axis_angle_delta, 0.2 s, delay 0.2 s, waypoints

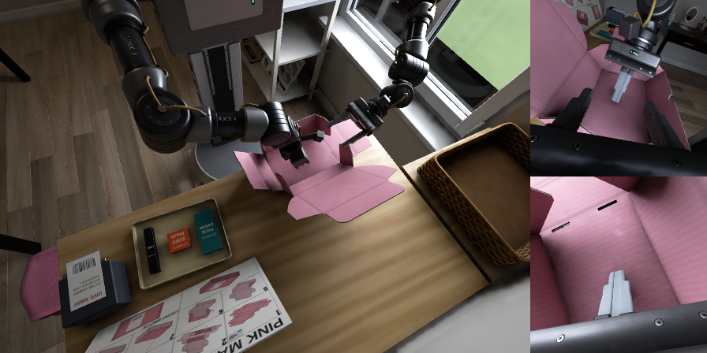R 490 110 18, 8 47 -88, 99 -15 1, 0. L 492 212 110, 7 -93 -35, -100 -9 4, 71. Base. Camera 796 -209 720, -38 22 -90, 42 91 4

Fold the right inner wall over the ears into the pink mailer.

right position: 0.0 -0.1 -0.7; rotation: -0.70 0.50 -0.51 0.8; gripper: 0.0
left position: 1.2 -0.4 0.1; rotation: -0.99 0.07 -0.08 12.8; gripper: 11.0
base: 0.0 0.0 0.0
